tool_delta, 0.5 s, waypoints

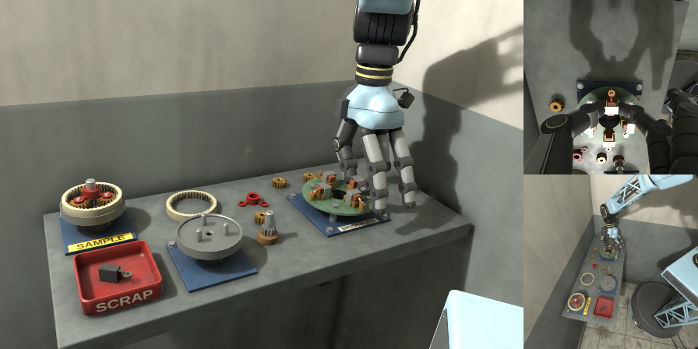R 201 350 692, 2 100 -4, 45 -5 -89, 14, tips 0 -19 174, 30 100 175, 0 18 177, -30 95 176. Camera 411, 3 46 89, 100 -7 0

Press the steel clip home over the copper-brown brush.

R500500513500500500486t500538478i500500500m500443459r500500500
